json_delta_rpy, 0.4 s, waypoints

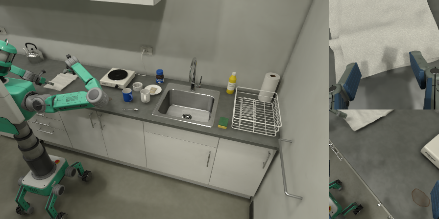R 394 -280 1183, 57 49 -66, 60 -80 -7, 116. L 548 148 916, 68 -10 -73, -14 -99 0, 66. Base. Camera -832 -1274 1997, 75 19 -64, 24 -97 0

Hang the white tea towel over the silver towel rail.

{"left": {"position": {"x": 34.1, "y": -2.8, "z": -44.0}}, "base": {"forward": 0.0, "left": -0.1, "turn_left": 0.0}}
